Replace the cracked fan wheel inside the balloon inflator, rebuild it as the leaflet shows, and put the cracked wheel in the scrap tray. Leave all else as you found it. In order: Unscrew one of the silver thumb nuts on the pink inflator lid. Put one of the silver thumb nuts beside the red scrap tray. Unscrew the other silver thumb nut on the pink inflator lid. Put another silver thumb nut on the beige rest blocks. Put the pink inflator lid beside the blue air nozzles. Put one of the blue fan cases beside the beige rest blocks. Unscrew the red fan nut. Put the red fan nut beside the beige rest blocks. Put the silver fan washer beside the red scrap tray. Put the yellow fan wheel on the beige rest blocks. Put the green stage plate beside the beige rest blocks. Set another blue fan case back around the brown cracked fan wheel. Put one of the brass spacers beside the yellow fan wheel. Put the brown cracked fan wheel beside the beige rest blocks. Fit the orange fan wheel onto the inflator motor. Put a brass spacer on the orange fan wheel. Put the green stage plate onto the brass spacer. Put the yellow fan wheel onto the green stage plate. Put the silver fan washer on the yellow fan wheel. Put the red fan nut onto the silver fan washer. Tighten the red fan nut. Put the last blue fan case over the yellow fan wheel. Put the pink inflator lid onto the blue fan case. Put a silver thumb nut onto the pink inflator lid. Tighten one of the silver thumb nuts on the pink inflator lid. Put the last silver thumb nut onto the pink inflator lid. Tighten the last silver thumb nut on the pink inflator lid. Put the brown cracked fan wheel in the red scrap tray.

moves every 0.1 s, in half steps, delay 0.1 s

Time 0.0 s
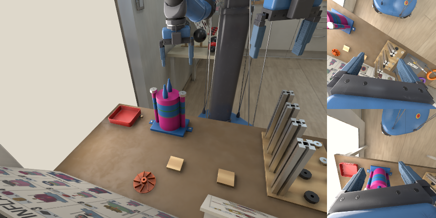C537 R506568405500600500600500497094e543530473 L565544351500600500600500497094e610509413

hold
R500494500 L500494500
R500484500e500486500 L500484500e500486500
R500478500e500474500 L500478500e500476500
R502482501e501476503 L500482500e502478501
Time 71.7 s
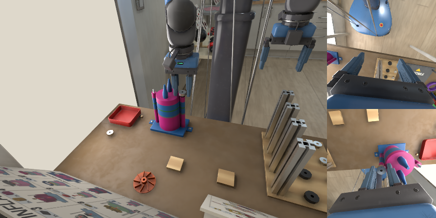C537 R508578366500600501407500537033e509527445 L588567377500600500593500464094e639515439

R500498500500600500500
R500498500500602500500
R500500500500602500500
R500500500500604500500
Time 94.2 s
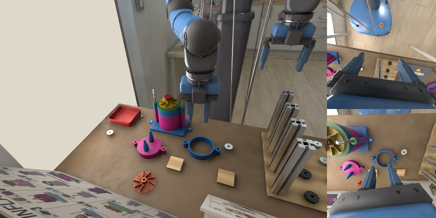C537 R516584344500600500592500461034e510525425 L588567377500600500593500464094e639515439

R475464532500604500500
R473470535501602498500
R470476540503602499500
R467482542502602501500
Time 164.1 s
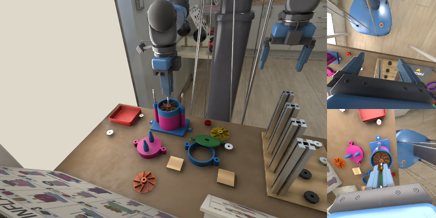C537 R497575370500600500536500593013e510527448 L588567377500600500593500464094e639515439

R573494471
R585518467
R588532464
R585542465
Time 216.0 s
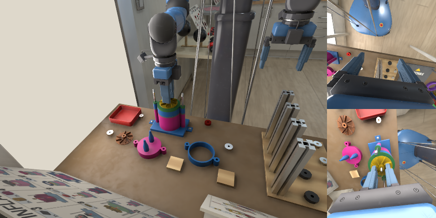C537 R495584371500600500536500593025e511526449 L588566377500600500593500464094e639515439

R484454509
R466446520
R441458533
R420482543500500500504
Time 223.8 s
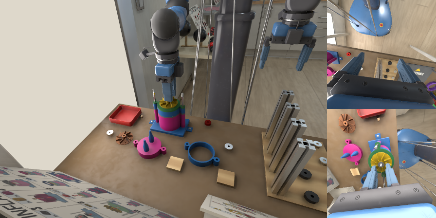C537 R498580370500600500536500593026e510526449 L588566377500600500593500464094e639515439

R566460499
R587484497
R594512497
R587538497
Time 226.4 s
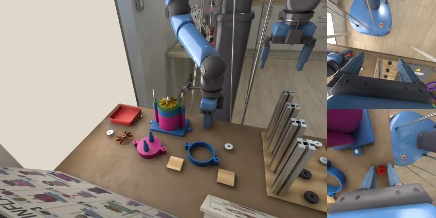C537 R532617370500600500536500593034e510526440 L588566377500600500593500464094e639515439

hold
hold
hold
R500498500500500500496
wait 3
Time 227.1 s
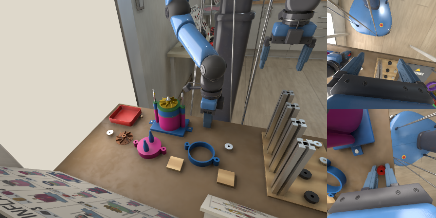C537 R532616370500600500536500593024e510526440 L588566377500600500593500464094e639515439

R500484500
R500466500500496500500
R497446501500478500500
R496430501500456500500
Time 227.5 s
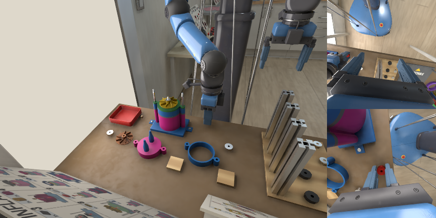C537 R532609369500600500529500596024e509526443 L588566377500600500593500464094e639515439

R491416501500432500500
R483408501500410500500
R472410501502402501500
R461412502501400503500
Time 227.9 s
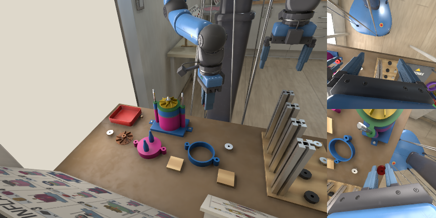C537 R528590370501600500468501595024e508526447 L588566377500600500593500464094e638515439

R449420502499400502500
R438432503500404500500
R425448504502422501500
R414464505501442503500
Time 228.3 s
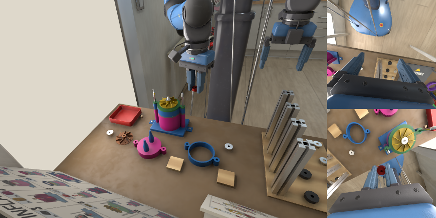C537 R515575370501600500415501553024e509526450 L588566377500600500593500464094e639515439

R410486504501466503500
R413510503
R434530501499498502500
R461540502
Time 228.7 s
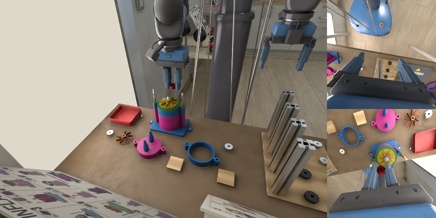C537 R497576371501600500408501540024e511526449 L588566377500600500593500464094e639515439

R483532501
R494518500
hold
R500502500
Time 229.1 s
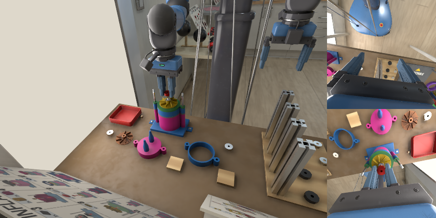C537 R495581371500600500408500540024e511526449 L588566377500600500593500464094e639515439

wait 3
R500500500
R500502500
R500506500
R500510500
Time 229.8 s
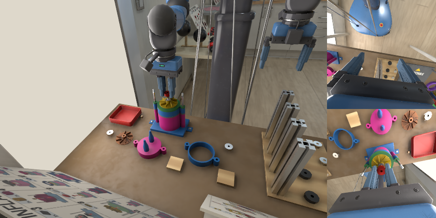C537 R495581371500600500408500540024e511526449 L588566377500600500593500464094e639515439

R500512500
R500510500
hold
hold
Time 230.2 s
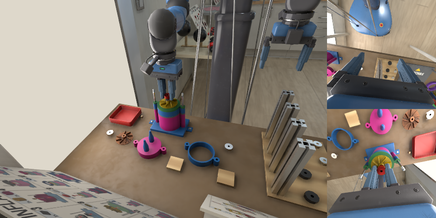C537 R495583371500600500408500540024e511526449 L588566377500600500593500464094e639515439

R500500500
hold
R500500500500510500500
R500500500500550500500
R500500500500590500500
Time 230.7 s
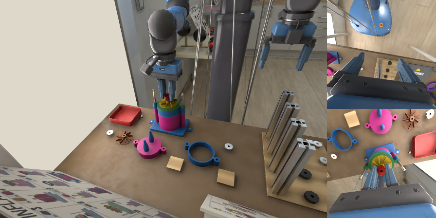C537 R495584371500600500412500547024e511526449 L588566377500600500593500464094e639515439

R500500500500608500500
R500500500500610500500
R500500500500608500500
R500500500500608500500
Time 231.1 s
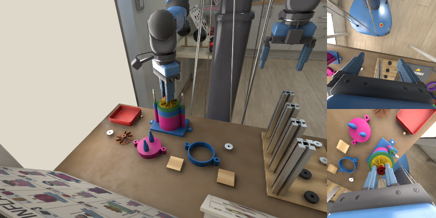C537 R495584371500600500473500596024e511526449 L588566377500600500593500464094e639515439

R499500502500610500500
R499500502500610500500
R500500500500610500500
R500500500500610500500
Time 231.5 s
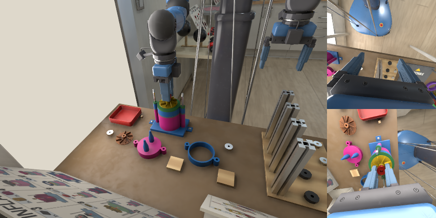C537 R495584371500600500553500585024e511526449 L588566377500600500593500464094e639515439

R500500500500610500500
R502500501500610500500
R502500501500610500500
R500500500500610500500
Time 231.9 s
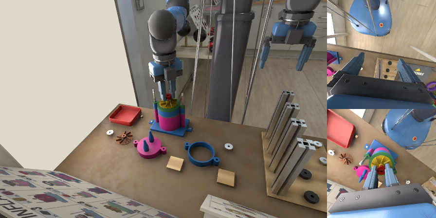C537 R495584371500600500598500517024e511526449 L588566377500600500593500464094e639515439

R500500500501608498500
R500500500501608498500
R500500500500610500500
R502500501500610500500
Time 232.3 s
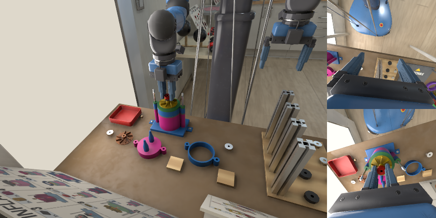C537 R495584371500600500579500439024e511526449 L588566377500600500593500464094e639515439

R500500500500610500500
R500500500500610500500
R500500500500610500500
R500500500500610500500
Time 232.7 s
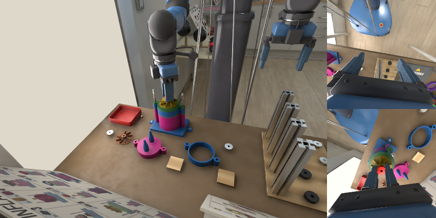C537 R495584371500600500508500400024e511526449 L588566377500600500593500464094e639515439

R500500500500610500500
R500500500500610500500
R500500500500610500500
R500500500500610500500
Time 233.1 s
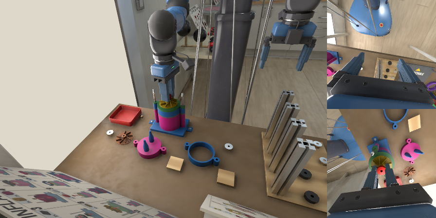C537 R495584371500600500431500427024e511526449 L588566377500600500593500464094e639515439

R500500500500610500500
R500500500500600500514
R500500500500560500509
hold
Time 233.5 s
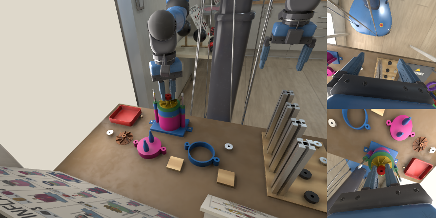C537 R495584371500600500400500495024e511526449 L588566377500600500593500464094e639515439

hold
R500498500500490500500
R500498500500452500500
R500500500500414500500
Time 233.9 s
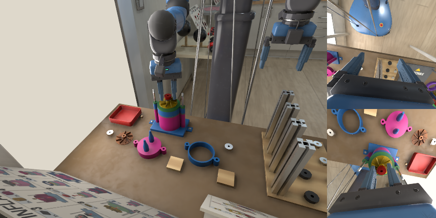C537 R495584371500600500401500490033e511526449 L588566377500600500593500464094e639515439

R500500500500398500500
R500500500500398500500
R500500500500398500500
R500500500500398500500
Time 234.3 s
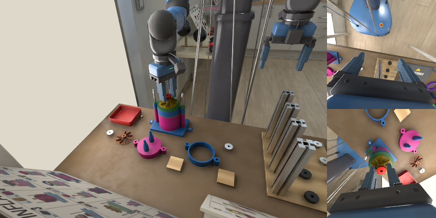C537 R495584371500600500434500424033e511526449 L588566377500600500593500464094e639515439

R500500500500396500500
R500498500500396500500
R500498500500398500500
R499500502500398500500
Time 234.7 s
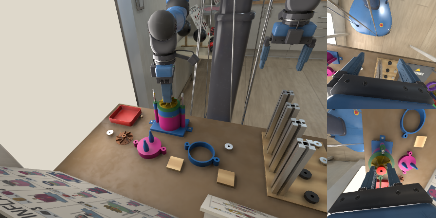C537 R495584371500600500508500400033e511526449 L588566377500600500593500464094e639515439

R499500502500396500500
R500500500500398500500
R500500500500398500500
R500500500500398500500
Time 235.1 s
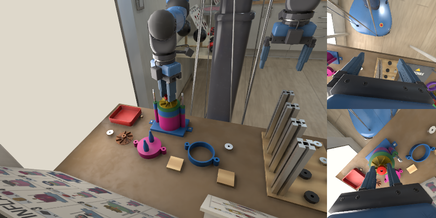C537 R495584371500600500576500435033e511526449 L588566377500600500593500464094e639515439

R500500500500398500500
R500500500500396500500
R500498500500396500500
R500498500500398500500
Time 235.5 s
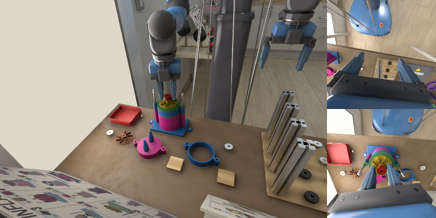C537 R495584371500600500600500508033e511526449 L588566377500600500593500464094e639515439

R500500500500398500500
R500500500499396502500
R500500500499396502500
R500500500500398500500
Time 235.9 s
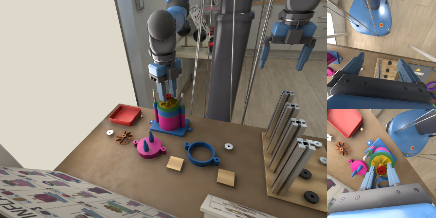C537 R495584371500600500565500576033e511526449 L588566377500600500593500464094e639515439

R500500500500398500500
R500500500500396500500
R500500500500396500500
R500498500500398500500
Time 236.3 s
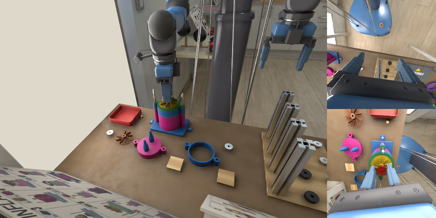C537 R495584371500600500482500598033e511526449 L588566377500600500593500464094e639515439

R500498500500398500500
R500500500500408500500
R500500500500444500500
hold
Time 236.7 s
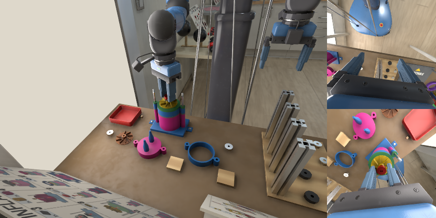C537 R495584371500600500430500571033e511526449 L588566377500600500593500464094e639515439

hold
R500500500500500500487
hold
hold
hold
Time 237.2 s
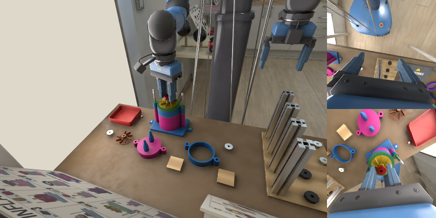C537 R495584371500600500427500569027e511526449 L588566377500600500593500464094e639515439

hold
hold
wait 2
R500500500500544500500
R500500500500588500500
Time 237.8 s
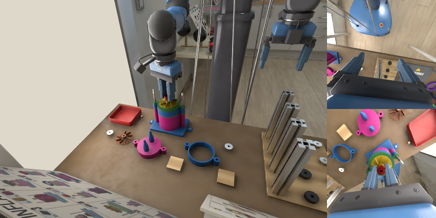C537 R495584371500600500437500578024e511526449 L588566377500600500593500464094e639515439

R500500500500602500500
R500500500500602500500
R500500500500604500500
R500500500500604500500
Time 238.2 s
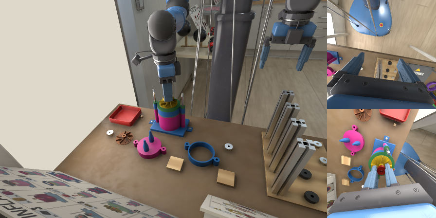C537 R495584371500600500510500599024e511526449 L588566377500600500593500464094e639515439

R500500500500602500500
R500500500500602500500
R500500500500604500500
R500500500500604500500
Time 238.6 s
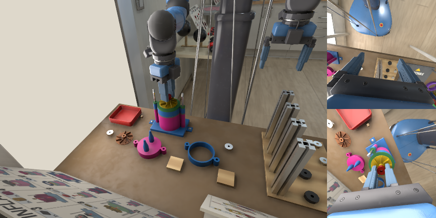C537 R495584371500600500578500563024e511526449 L588566377500600500593500464094e639515439

R500500500500602500500
R500500500500602500500
R500500500500602500500
R500500500500602500500
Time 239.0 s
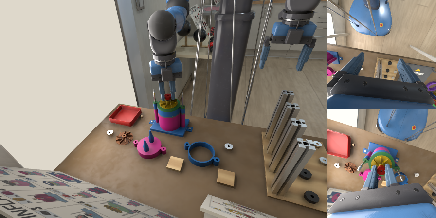C537 R495584371500600500600500490024e511526449 L588566377500600500593500464094e639515439

R500500500500604500500
R500500500500604500500
R500500500500604500500
R500500500500602500500
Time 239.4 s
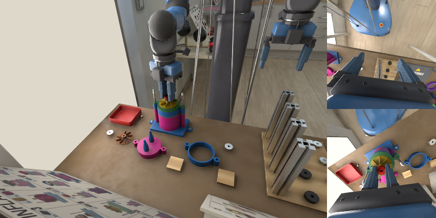C537 R495584371500600500563500422024e511526449 L588566377500600500593500464094e639515439

R499500502500602500500
R499500502500602500500
R500500500500604500500
R500500500500604500500
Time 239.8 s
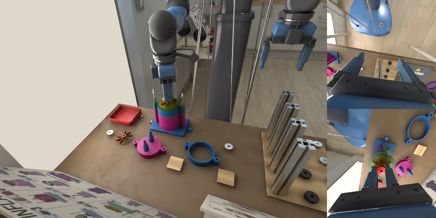C537 R495584371500600500490500401024e511526449 L588566377500600500593500464094e639515439

R500500500500602500500
R500500500500602500500
R500500500500602500500
R500500500500604500500
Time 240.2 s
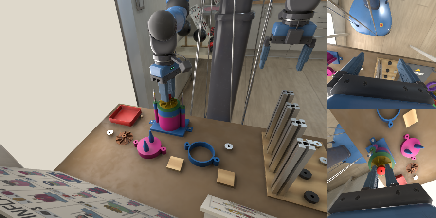C537 R495584371500600500423500436024e511526449 L588566377500600500593500464094e639515439

R500500500500604500500
R500500500500596500515
R500500500500558500509
R500500500500520500500
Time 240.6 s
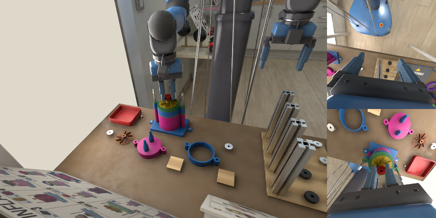C537 R495584371500600500400500496024e511526449 L588566377500600500593500464094e639515439

hold
hold
hold
hold
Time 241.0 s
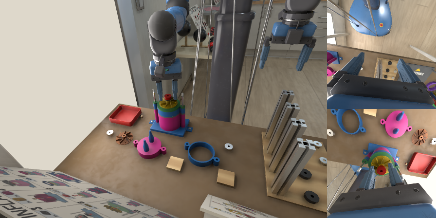C537 R495584371500600500400500497039e511526449 L588566377500600500593500464094e639515439

hold
hold
hold
R500498500500494500500
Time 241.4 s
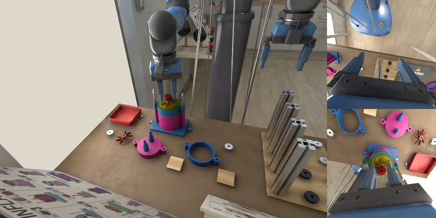C537 R495584371500600500400500496033e511526449 L588566377500600500593500464094e639515439

R499498502500458500500
R500500500500418500500
R500500500500400500500
R500500500500398500500
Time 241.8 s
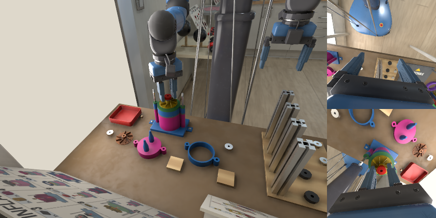C537 R495584371500600500415500448033e511526449 L588566377500600500593500464094e639515439

R500500500500396500500
R500500500500396500500
R500500500500398500500
R500500500500398500500
